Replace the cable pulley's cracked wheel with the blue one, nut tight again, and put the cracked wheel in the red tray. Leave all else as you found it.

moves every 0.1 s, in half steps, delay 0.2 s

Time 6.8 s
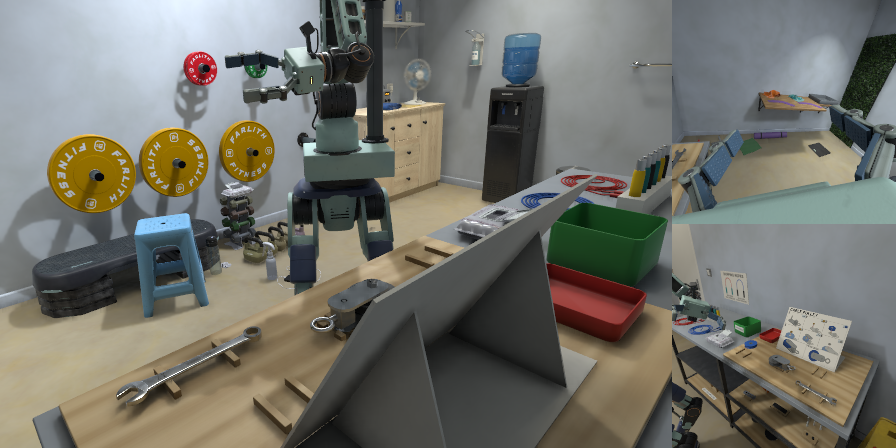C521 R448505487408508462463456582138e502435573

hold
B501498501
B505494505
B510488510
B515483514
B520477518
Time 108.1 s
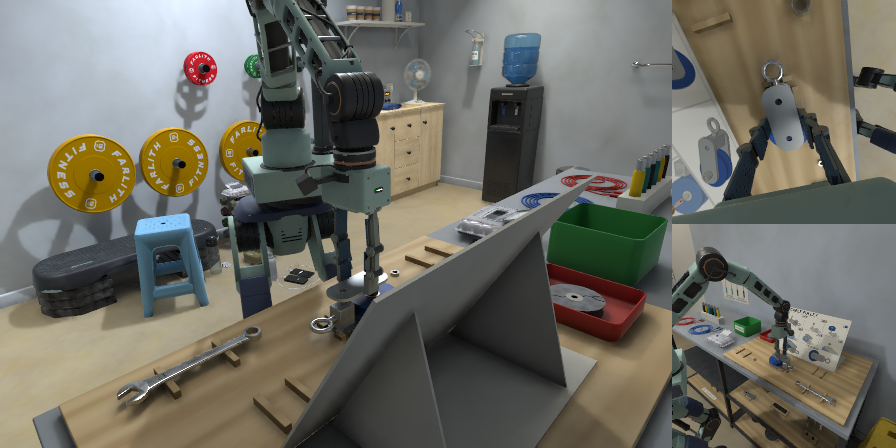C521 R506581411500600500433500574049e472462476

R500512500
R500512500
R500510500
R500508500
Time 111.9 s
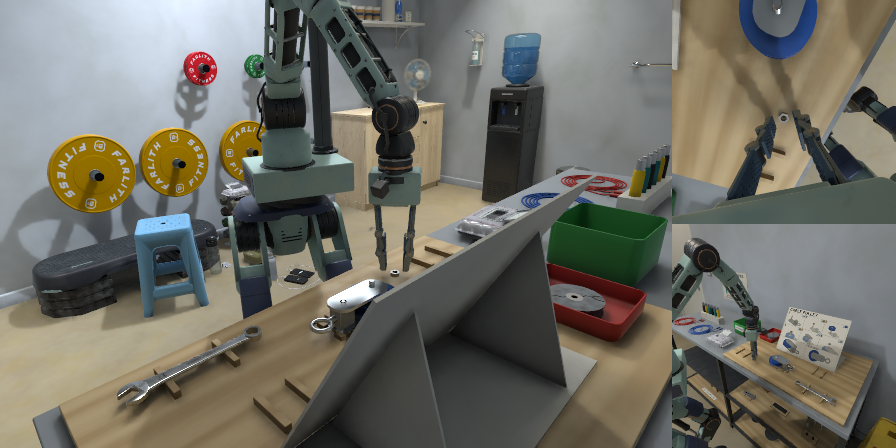C521 R526593449500600500402500520032e481455485

R500510500
R500506500
hold
hold
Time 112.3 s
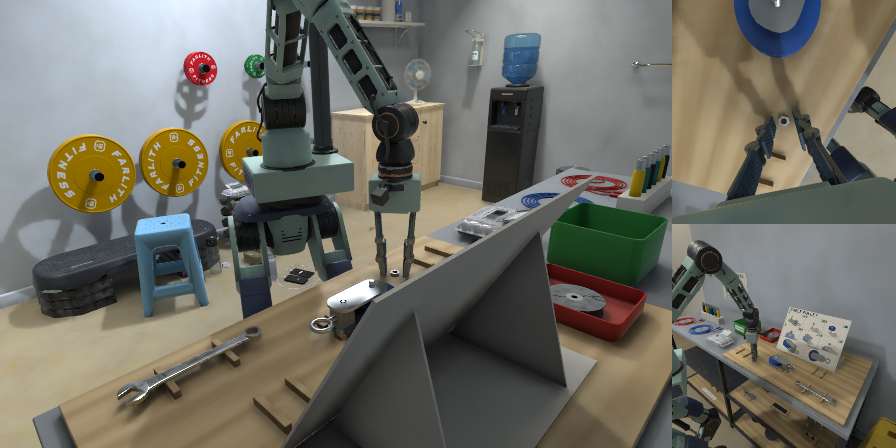C521 R526595449500600500402500520032e482457483

R500500500500500500468
hold
hold
hold
hold
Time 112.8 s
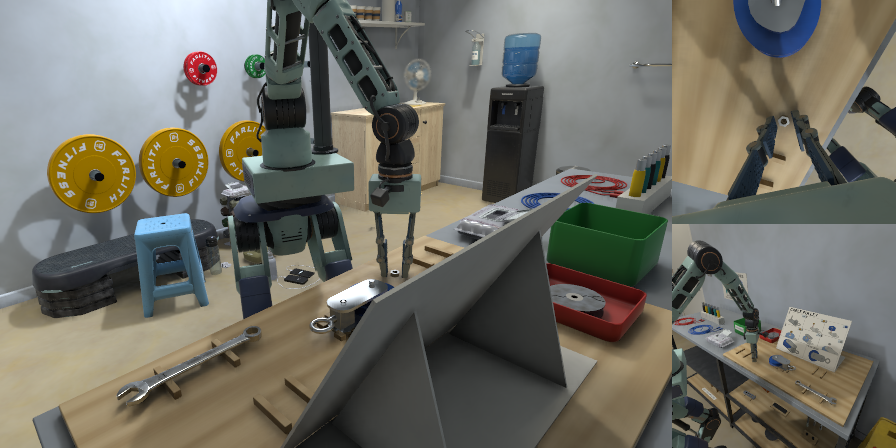C521 R526596449500600500402500520023e482457483

hold
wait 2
R500492497500498500500
R496482492500496500500
R490470480500488500500
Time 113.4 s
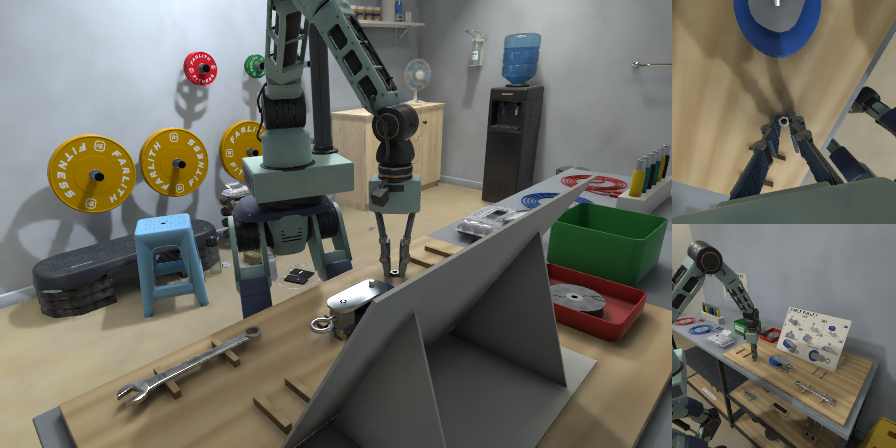C521 R526596449500600500402500520016e482457483

R484462464502478501500
R477456446502468501500
R471458435500460500500
R467462427500454500500
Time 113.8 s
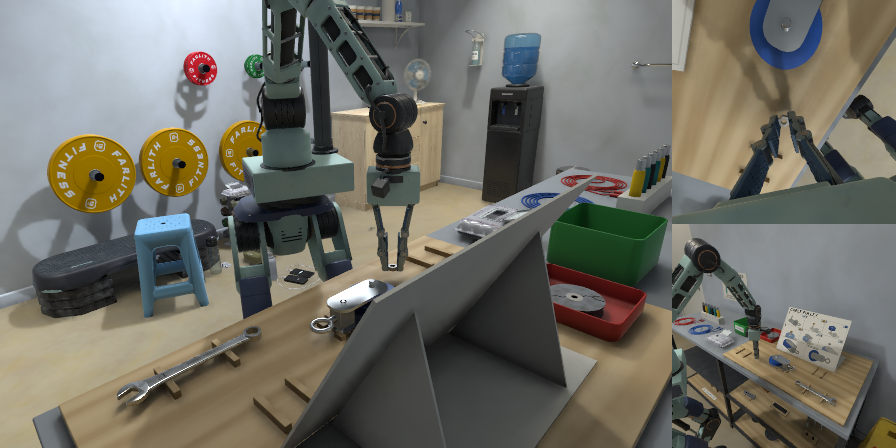C521 R524589444500600500401500511016e478456483

R468466425500454500500
R468474425500454500500
R471484435500458500500
R477494449500468500500
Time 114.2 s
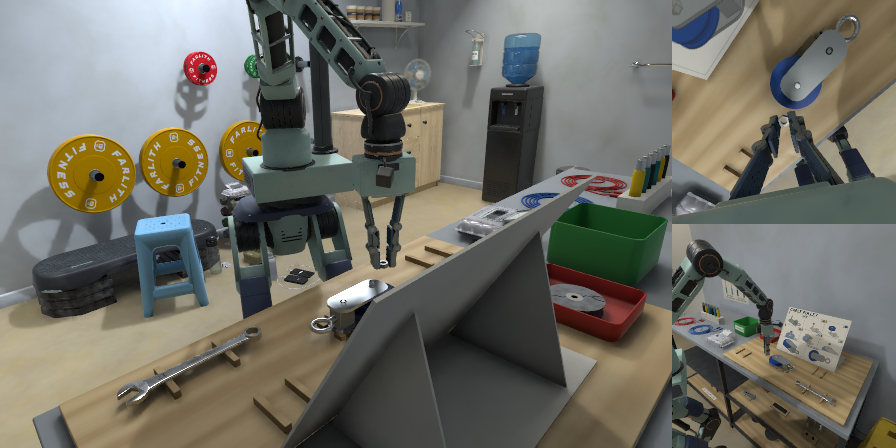C521 R518581429500600500403500477016e469458479

R484502464497478500500
R491508481497488500500
R497510493
hold
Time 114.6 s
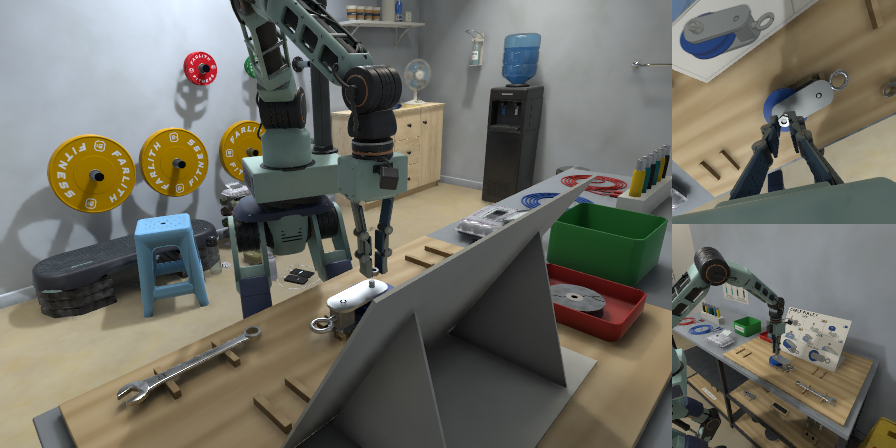C521 R513579417500600501411500454016e464463474

hold
hold
R499500504
R500502507
